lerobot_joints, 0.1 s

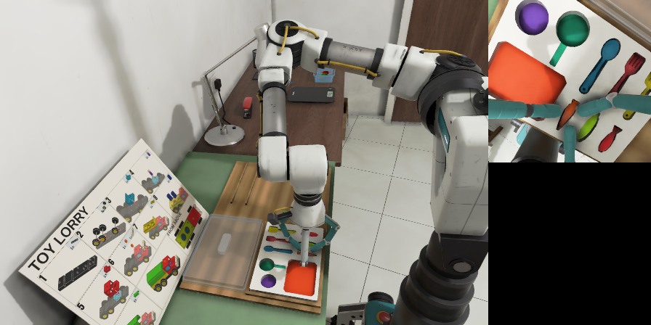R joints 111 10 -113 116 -87 66 8, 330 72 6, 0 0 -100, 8 -100 0, 23, tips 0 -18 167, 16 9 168, -15 9 167. Torso joints 256. Camera 255 610 699, 30 -76 -58, -95 -30 -9
{"j1.pos": 110.6, "j2.pos": 9.6, "j3.pos": -112.9, "j4.pos": 116.1, "j5.pos": -86.6, "j6.pos": 65.7, "j7.pos": 8.3, "grip.pos": 13, "thumb_x.pos": 0.0, "thumb_y.pos": -18.0, "thumb_z.pos": 167.5, "index_x.pos": 15.6, "index_y.pos": 9.0, "index_z.pos": 167.7, "middle_x.pos": -15.3, "middle_y.pos": 9.0, "middle_z.pos": 167.4, "t1.pos": 256.3}

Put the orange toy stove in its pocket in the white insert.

{"j1.pos": 111.2, "j2.pos": 9.9, "j3.pos": -112.3, "j4.pos": 116.4, "j5.pos": -85.9, "j6.pos": 66.2, "j7.pos": 8.1, "grip.pos": 15, "thumb_x.pos": 0.0, "thumb_y.pos": -20.0, "thumb_z.pos": 167.4, "index_x.pos": 17.6, "index_y.pos": 10.0, "index_z.pos": 167.8, "middle_x.pos": -17.3, "middle_y.pos": 10.0, "middle_z.pos": 167.4, "t1.pos": 256.3}
